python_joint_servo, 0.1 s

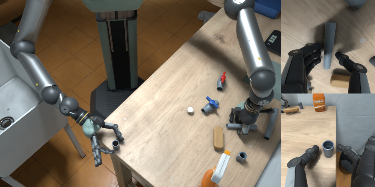R joints 33 34 -47 88 -27 -6 131, 670 -32 29, 57 72 -39, 79 -61 5, 46, tips 0 -33 145, 23 99 132, 0 31 147, -23 99 132. L joints 92 41 -119 48 -71 20 -88, 628 481 19, -1 -1 -100, 99 -14 -1, 36, tips 0 28 145, 23 -26 147, 0 -26 147, -23 -26 147. Torso joints 776. Camera 1068 32 940, -57 5 -82, 9 100 0
right.servo_j([0.571, 0.587, -0.820, 1.533, -0.472, -0.100, 2.280])
right.gripper.move(0.046)
right.move_thumb(0.000, -0.033, 0.145)
right.move_index(0.023, 0.099, 0.132)
right.move_middle(0.000, 0.031, 0.147)
right.move_ring(-0.023, 0.099, 0.132)
left.servo_j([1.611, 0.711, -2.072, 0.834, -1.232, 0.342, -1.537])
left.gripper.move(0.036)
left.move_thumb(0.000, 0.028, 0.145)
left.move_index(0.023, -0.026, 0.147)
left.move_middle(0.000, -0.026, 0.147)
left.move_ring(-0.023, -0.026, 0.147)
torso.move(0.776)

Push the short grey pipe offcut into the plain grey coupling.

right.servo_j([0.571, 0.587, -0.820, 1.534, -0.471, -0.102, 2.280])
right.gripper.move(0.044)
right.move_thumb(0.000, -0.031, 0.145)
right.move_index(0.023, 0.102, 0.129)
right.move_middle(0.000, 0.029, 0.147)
right.move_ring(-0.023, 0.102, 0.129)
left.servo_j([1.610, 0.711, -2.072, 0.834, -1.231, 0.341, -1.536])
left.gripper.move(0.034)
left.move_thumb(0.000, 0.026, 0.145)
left.move_index(0.023, -0.024, 0.147)
left.move_middle(0.000, -0.024, 0.147)
left.move_ring(-0.023, -0.024, 0.147)
